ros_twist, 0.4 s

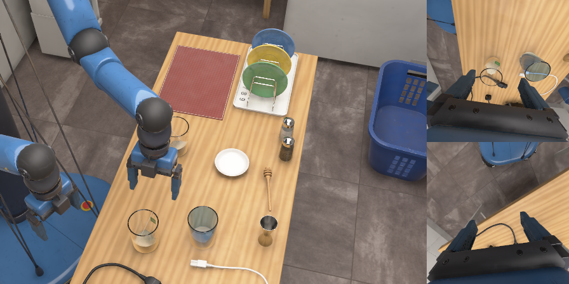R 472 -181 149, 0 0 -100, 0 100 0, 94. L 607 8 177, 6 -16 -98, 93 36 0, 94. Camera 1133 -513 1271, -36 51 -78, 80 59 2

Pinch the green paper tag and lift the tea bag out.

right_twist: {linear: {x: 0.000, y: 0.000, z: 0.000}, angular: {x: 0.00, y: 0.00, z: 0.00}}
right_gripper: {position: 0.094}
left_twist: {linear: {x: 0.001, y: 0.010, z: -0.054}, angular: {x: -0.12, y: -0.02, z: -0.15}}
left_gripper: {position: 0.054}
